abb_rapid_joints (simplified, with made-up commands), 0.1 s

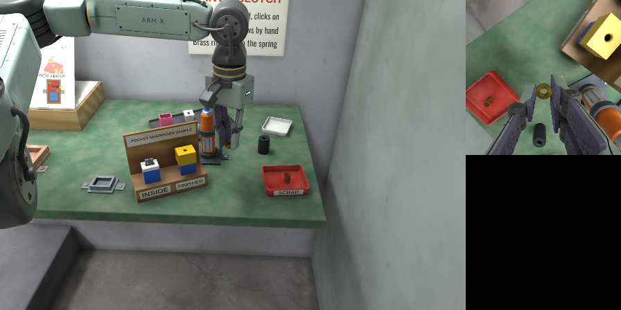R joints -52 104 87 113 -104 -87 -61, 673 -45 876, 0 0 -100, 1 100 0, 17. Torso joints 621. Base. Camera 131 -399 1290, 69 44 -58, 54 -84 1
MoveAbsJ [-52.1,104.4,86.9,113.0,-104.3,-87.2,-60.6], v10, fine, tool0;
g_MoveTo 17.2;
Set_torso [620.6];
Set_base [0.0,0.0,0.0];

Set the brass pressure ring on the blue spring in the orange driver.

MoveAbsJ [-54.9,106.6,83.8,112.0,-107.6,-89.4,-66.5], v300, fine, tool0;
g_MoveTo 12.7;
Set_base [0.1,0.0,0.0];
